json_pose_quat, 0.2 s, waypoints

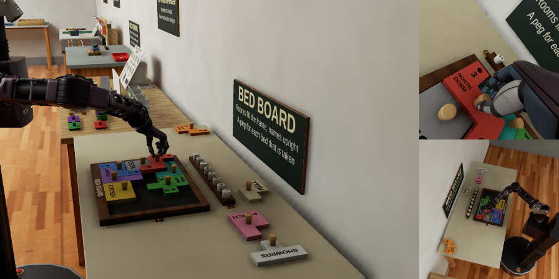R 564 -17 68, -2 -1 -100, 86 51 -2, 11, tips 13 28 105, 19 52 104, 2 52 103, -8 34 55, -18 33 50. Base. Camera 693 -1584 641, 4 95 -32, 100 -4 0
{"arm": {"position": [0.564, -0.017, 0.068], "rotation": [0.006, -0.493, -0.870, 0.009], "gripper": 0.011, "thumb": [0.013, 0.028, 0.105], "index": [0.019, 0.052, 0.104], "middle": [0.002, 0.052, 0.103], "ring": [-0.008, 0.034, 0.055], "little": [-0.018, 0.033, 0.050]}, "base": [0.000, 0.000, 0.000]}

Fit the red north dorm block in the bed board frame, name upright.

{"arm": {"position": [0.564, -0.016, 0.064], "gripper": 0.000, "thumb": [0.013, 0.047, 0.099], "index": [0.018, 0.043, 0.101], "middle": [0.003, 0.044, 0.098], "little": [-0.017, 0.033, 0.050]}}
